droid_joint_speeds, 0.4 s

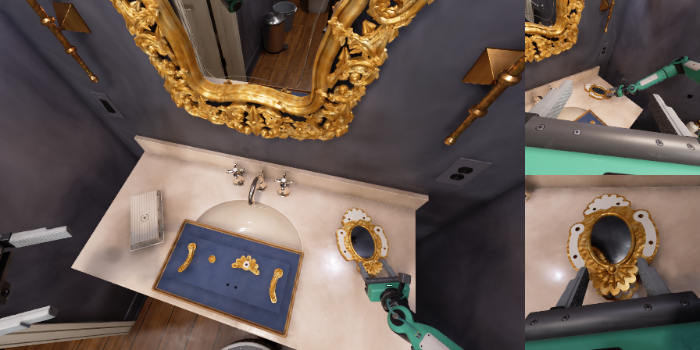R joints 11 78 -63 93 -48 -22 -46, 491 -579 58, 80 -4 -60, -6 -100 -2, 69. L joints 44 26 -14 127 -89 75 -1, 480 63 594, 17 -96 -22, -97 -20 13, 110. Torso joints 922. Camera 381 -262 947, 50 1 -86, -12 -99 -8

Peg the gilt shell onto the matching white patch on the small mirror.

[0.06, -0.08, -0.10, -0.11, -0.10, 0.00, 0.08, 0.47, 0.00, 0.00, 0.00, 0.00, 0.00, 0.00, 0.00, 0.00, 0.001]
